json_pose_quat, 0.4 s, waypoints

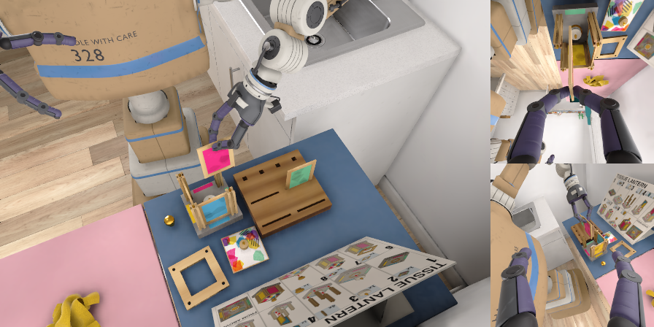R 273 -68 428, 7 82 -57, 94 -25 -24, 126, tips 0 -74 146, 0 74 147. L 369 180 262, 14 -63 -77, 98 22 0, 0, tips 0 7 145, 0 -8 146. Base. Camera 800 174 872, -51 8 -85, 22 98 -4
{"right": {"position": [0.273, -0.068, 0.428], "rotation": [0.361, -0.732, -0.496, -0.295], "gripper": 0.126, "thumb": [0.000, -0.074, 0.146], "index": [0.000, 0.074, 0.147]}, "left": {"position": [0.369, 0.180, 0.262], "rotation": [0.267, 0.588, 0.733, -0.212], "gripper": 0.000, "thumb": [0.000, 0.007, 0.145], "index": [0.000, -0.008, 0.146]}, "base": [0.000, 0.000, 0.000]}

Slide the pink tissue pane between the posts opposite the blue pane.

{"right": {"position": [0.273, -0.069, 0.429], "rotation": [0.361, -0.732, -0.496, -0.296]}, "left": {"position": [0.350, 0.131, 0.290], "rotation": [0.269, 0.584, 0.736, -0.212], "thumb": [0.000, -0.005, 0.139], "index": [0.000, 0.010, 0.137]}}
